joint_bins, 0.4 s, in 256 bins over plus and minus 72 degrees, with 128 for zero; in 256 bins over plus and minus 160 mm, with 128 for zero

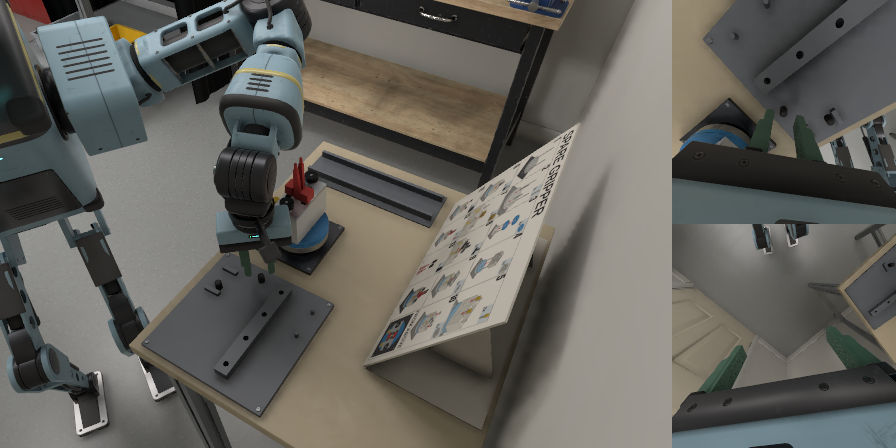R joints 158 18 -85 86 -54 107 -105, 429 -54 1186, 0 0 -100, 0 100 0, 110. L joints 4 115 18 121 -75 70 21, 412 390 901, 0 -1 -100, -30 -95 1, 28. Torso joints 355. Base. Camera 904 254 1554, -59 34 -74, 47 88 3

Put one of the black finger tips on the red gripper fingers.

128 128 128 128 128 128 128 255 127 128 128 128 127 127 128 65 128 128 128 128
